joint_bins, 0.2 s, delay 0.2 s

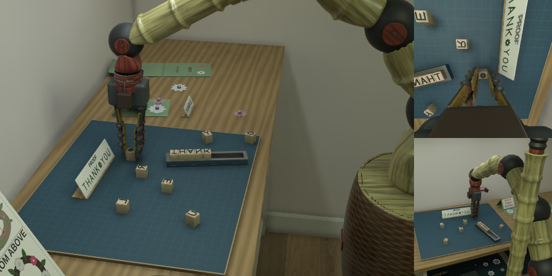R joints 0 33 20 68 0 59 -91, 740 5 42, 1 0 -100, 100 3 1, 23. Torso joints 120. Base. Camera 331 1352 811, 14 -87 -47, -99 -16 1

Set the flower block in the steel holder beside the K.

128 127 128 129 129 128 128 36 128 128 128 128
